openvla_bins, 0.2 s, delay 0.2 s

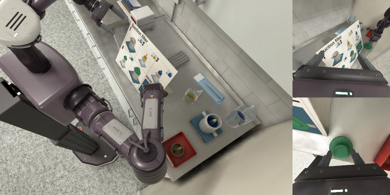R 27 97 886, -4 42 91, 77 60 -24, 62. L -151 -382 821, 78 49 40, -36 86 -37, 110. Base. Camera 900, 4 -42 -91

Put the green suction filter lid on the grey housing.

127 130 133 128 128 128 145 128 128 128 128 128 128 255 128 128 128
